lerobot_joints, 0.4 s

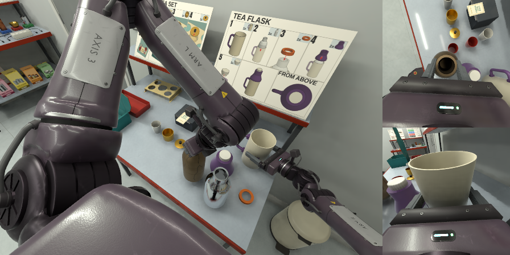R joints 61 10 -113 42 25 36 80, 621 110 92, 24 95 -20, 97 -25 0, 99. L joints 131 27 -139 132 -75 4 76, 374 266 222, 11 46 -88, 97 -24 0, 47. Torso joints 850. Base. Head 41 48. Camera 116 52 699, 50 44 -75, 66 -75 0
{"right_j1.pos": 60.8, "right_j2.pos": 9.5, "right_j3.pos": -113.4, "right_j4.pos": 42.3, "right_j5.pos": 25.0, "right_j6.pos": 35.8, "right_j7.pos": 80.3, "right_grip.pos": 90, "left_j1.pos": 130.9, "left_j2.pos": 26.9, "left_j3.pos": -138.6, "left_j4.pos": 131.7, "left_j5.pos": -75.1, "left_j6.pos": 4.4, "left_j7.pos": 75.6, "left_grip.pos": 43, "t1.pos": 849.9, "forward.pos": 0.0, "left.pos": 0.0, "turn_left.pos": 0.0, "pan.pos": 41.1, "tilt.pos": 48.0}

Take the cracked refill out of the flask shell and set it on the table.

{"right_j1.pos": 60.7, "right_j2.pos": 9.2, "right_j3.pos": -113.5, "right_j4.pos": 41.7, "right_j5.pos": 24.7, "right_j6.pos": 36.0, "right_j7.pos": 80.3, "right_grip.pos": 81, "left_j1.pos": 127.5, "left_j2.pos": 26.2, "left_j3.pos": -139.6, "left_j4.pos": 130.5, "left_j5.pos": -73.7, "left_j6.pos": 1.3, "left_j7.pos": 76.9, "left_grip.pos": 37, "t1.pos": 849.7, "forward.pos": 0.0, "left.pos": -0.1, "turn_left.pos": 0.0, "pan.pos": 41.0, "tilt.pos": 48.0}
